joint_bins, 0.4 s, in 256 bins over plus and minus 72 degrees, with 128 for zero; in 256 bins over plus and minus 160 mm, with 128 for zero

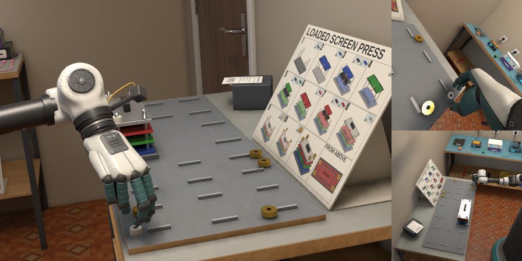R joints 20 32 71 -6 -84 76, 444 -579 913, 0 0 -100, 9 -100 0, 33, tips 15 23 124, 24 71 126, 7 71 125, -10 40 66, -22 39 59. Torso joints 442. Base. Camera 92 -1352 1327, 50 80 -32, 83 -55 -7

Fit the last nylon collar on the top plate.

131 124 118 123 132 134 89 128 128 128 128 128 128 128 128 128 128 128 128 128 128 128 128 128 128 128
